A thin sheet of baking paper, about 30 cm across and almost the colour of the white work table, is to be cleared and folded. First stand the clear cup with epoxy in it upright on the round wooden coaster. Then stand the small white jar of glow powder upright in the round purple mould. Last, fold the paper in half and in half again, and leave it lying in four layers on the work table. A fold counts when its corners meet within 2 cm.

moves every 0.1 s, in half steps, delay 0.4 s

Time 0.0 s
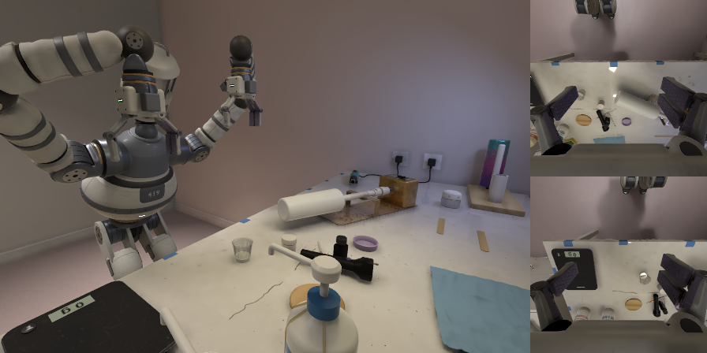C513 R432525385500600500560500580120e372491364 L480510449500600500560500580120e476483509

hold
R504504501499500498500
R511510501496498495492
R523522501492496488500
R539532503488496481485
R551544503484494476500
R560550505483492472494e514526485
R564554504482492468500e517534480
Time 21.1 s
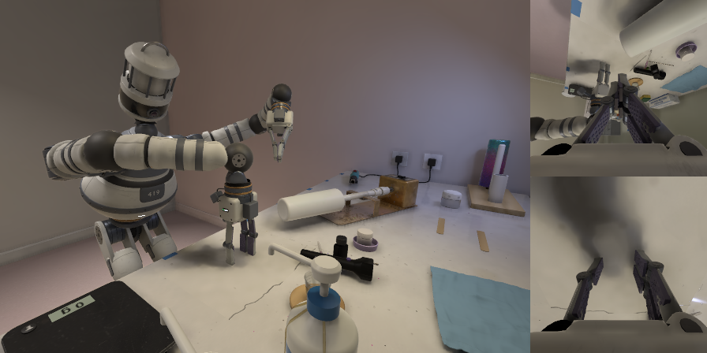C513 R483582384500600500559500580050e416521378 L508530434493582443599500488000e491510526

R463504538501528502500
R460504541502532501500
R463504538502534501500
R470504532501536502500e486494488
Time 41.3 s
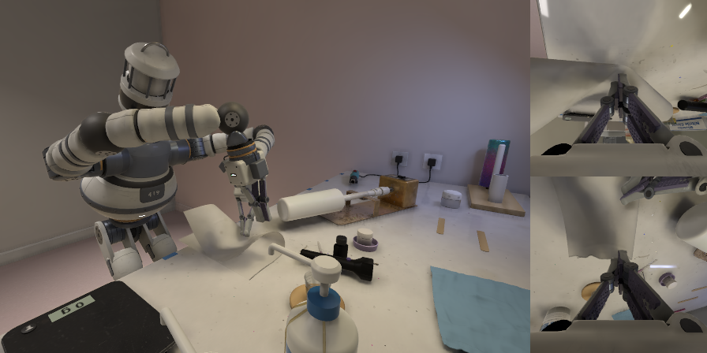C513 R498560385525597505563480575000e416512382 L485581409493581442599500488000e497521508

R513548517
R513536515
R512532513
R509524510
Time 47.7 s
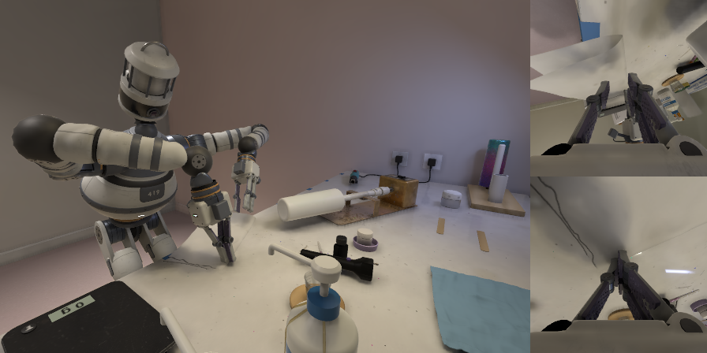C513 R476582379525597496564486576000e397514363 L481570431497573432585466460030e491521537

L509500531488530474500
L511498530488528474507
L507500531487528472500
L504502534487528472506
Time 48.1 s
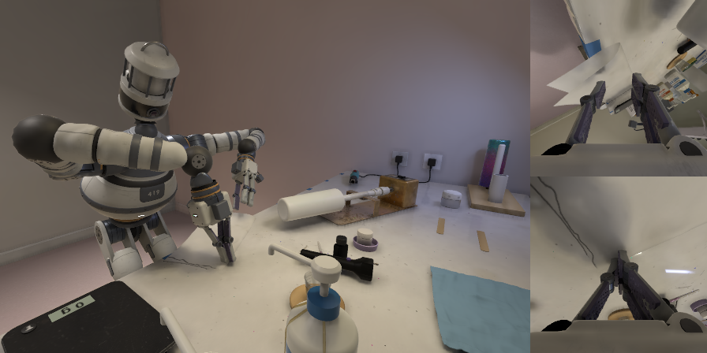C513 R476582379525597496564486576000e397514363 L480569438497567426568447449043e486526548

L499504532487530472500
L495508526487530472503
L489516520487528472500
L485520513487528472503
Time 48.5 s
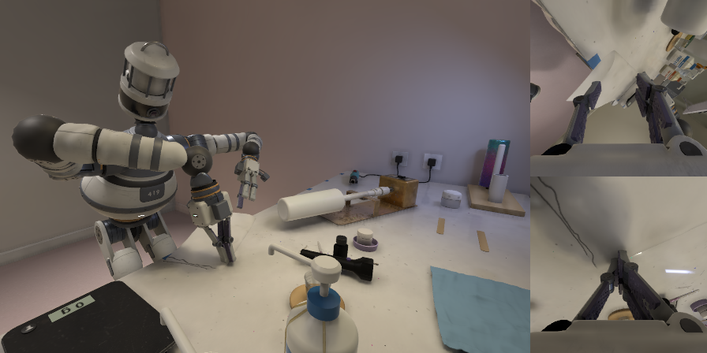C513 R476582379525597496564486576000e397514363 L481569444494561421545431443057e480531557

L480526504487528472500
L479530498488528474500
L480528496489522478500
L484520496492516486500
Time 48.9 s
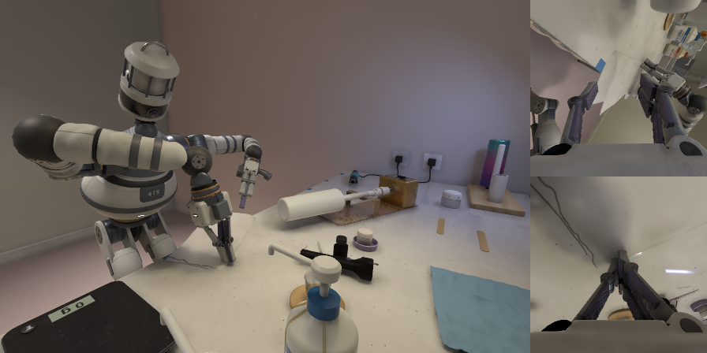C513 R476582379525597496564486576000e397514363 L480571450489555417519419444067e473535564

L491510498496508493500
L498504501499504498503
L500500500502500499503
L500500500500500500503
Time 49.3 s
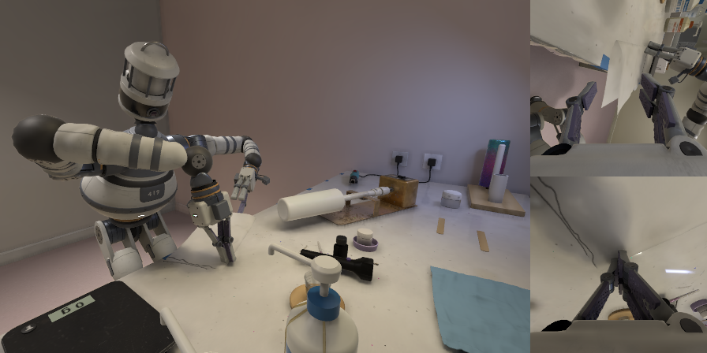C513 R476582379525597496564486576000e397514363 L476576450482550415494414450070e473536564

L499500498500500500503
hold
hold
hold
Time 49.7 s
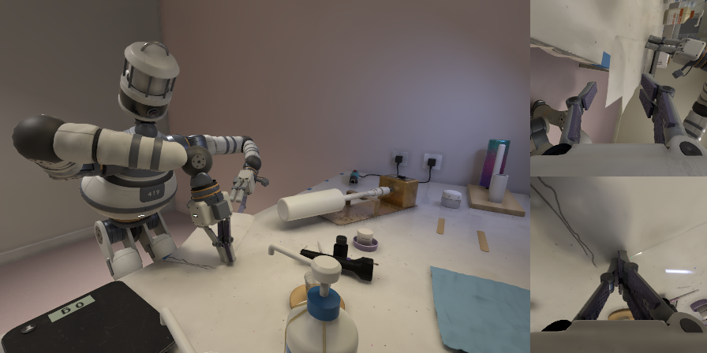C513 R476582379525597496564486576000e397514363 L475578450481550415489413452070e473536564

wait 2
L497506490
L494512479
L490518467
L488520462
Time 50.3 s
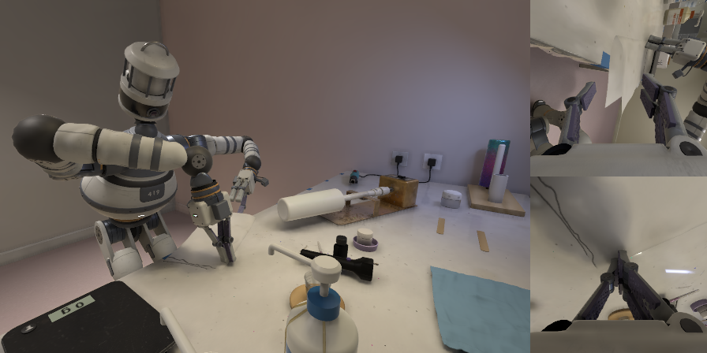C513 R476582379525597496564486576000e397514363 L475578450481550415489413452073e473536564

L489520464
L492514473500500500469
L496506487
L499500496500500500460
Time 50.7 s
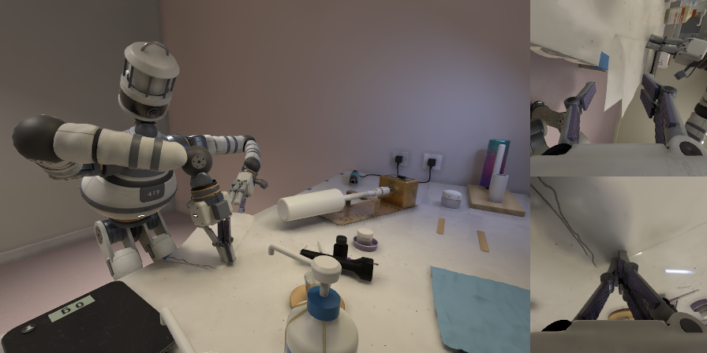C513 R476582379525597496564486576000e397514363 L474580446481550415489413452073e477535560

L500496500500500500460
L500492500500500500460
L500492500500500500460
L500492500500500500466
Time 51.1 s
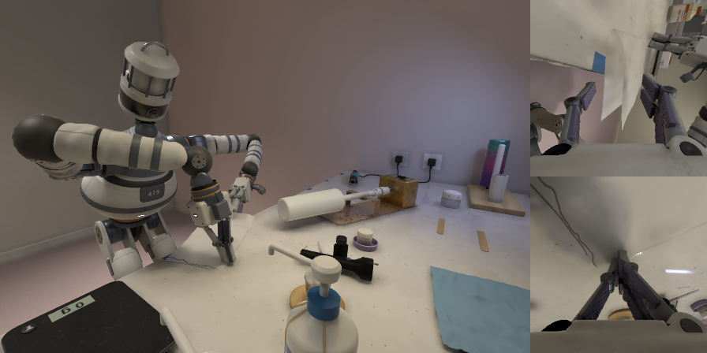C513 R476582379525597496564486576000e397514363 L472583441480550415489413452073e483534554

hold
L499498498
hold
hold
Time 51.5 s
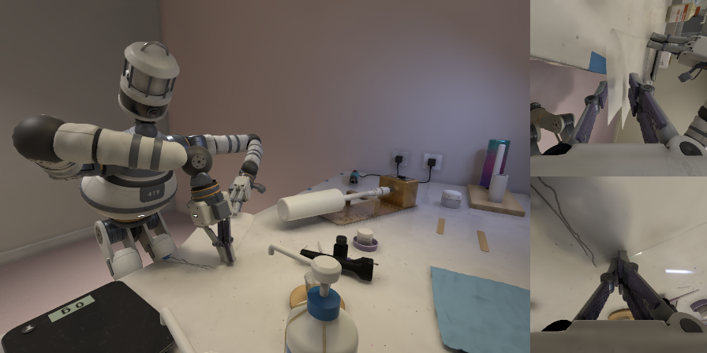C513 R476582379525597496564486576000e397514363 L472581441481550415489413452033e483533554

hold
hold
R498494499
R498478499
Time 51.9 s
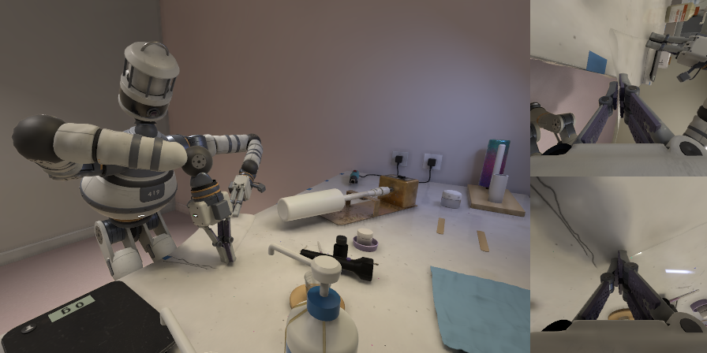C513 R476582379525597496564486576000e397514363 L472581441481550415489413452002e483533554

R501450498
R502430491501500498500 L500498500
R505424467510502493500e476488490 L501492498
R507432441521504487500 L504484493502498499500
